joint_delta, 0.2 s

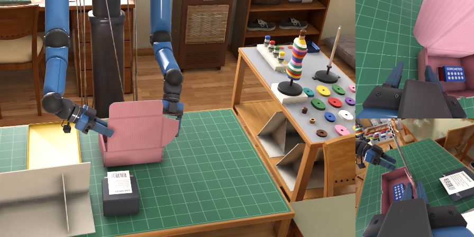R joints 6 40 42 61 -80 -95, 686 -89 170, 20 85 -50, 98 -22 1, 14. L joints -3 6 87 13 -53 -5, 617 149 84, 64 -21 -74, -13 -98 16, 58. Torso joints 757. Base. Camera 2059 -240 1190, -79 23 -57, 24 97 6

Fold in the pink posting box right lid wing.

R491508476501509495496 L495507481497501499502 T499 B500500500
